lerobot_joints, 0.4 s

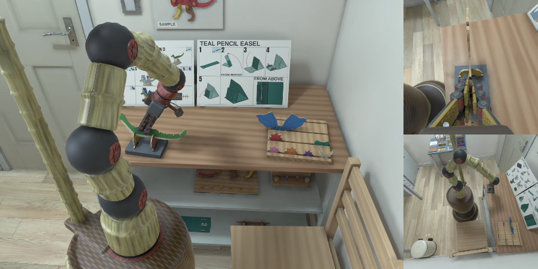R joints -19 -14 46 103 39 54 -120, 373 269 845, -21 47 -86, 92 38 -1, 3. Torso joints 37. Base. Camera -314 -550 1691, 60 47 -65, 59 -81 -4
{"j1.pos": -18.9, "j2.pos": -13.7, "j3.pos": 46.4, "j4.pos": 103.1, "j5.pos": 39.3, "j6.pos": 54.2, "j7.pos": -119.8, "grip.pos": 2, "t1.pos": 37.0, "forward.pos": 0.0, "left.pos": 0.0, "turn_left.pos": 0.0}

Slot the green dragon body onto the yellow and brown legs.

{"j1.pos": -19.0, "j2.pos": -13.5, "j3.pos": 47.2, "j4.pos": 103.1, "j5.pos": 40.0, "j6.pos": 52.9, "j7.pos": -120.9, "grip.pos": 0, "t1.pos": 36.9, "forward.pos": 0.2, "left.pos": 0.1, "turn_left.pos": 0.0}
